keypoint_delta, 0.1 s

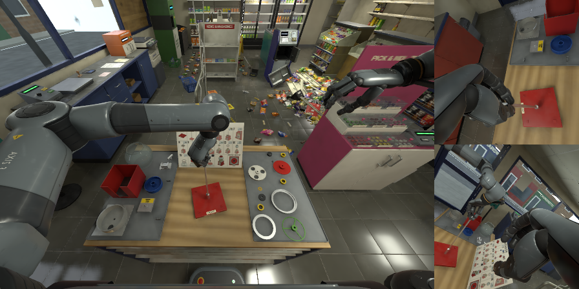R 360 236 387, -40 91 8, -90 -40 17, 35, tips 17 21 124, 26 72 125, 6 72 124, -13 41 67. L -47 441 349, 23 95 21, 71 -31 63, 0, tips 18 -42 122, 24 -58 124, 6 -50 123, -13 -42 59. Base. Head 0 46. Camera 809, 0 72 70, 100 0 0

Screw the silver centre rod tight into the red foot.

R500500499504501500496498502t500499500i500500500m500500500r500500500 L500500499516494513486506487t499515501i501491500m500485501r500501506 B500500500
